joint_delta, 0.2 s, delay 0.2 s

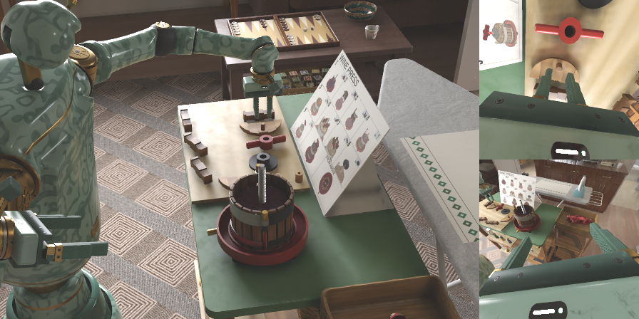R joints 9 56 78 136 -105 121 -52, 298 -378 451, 77 51 -38, 61 -75 26, 110. L joints 81 64 -82 58 -120 94 -110, 514 567 84, 0 -1 -100, -97 -24 0, 27. Torso joints 281. Base. Camera 636 -1128 1172, -9 80 -60, 100 10 -3

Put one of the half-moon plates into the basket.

R500500499500500500500500 L488496503497504486507500
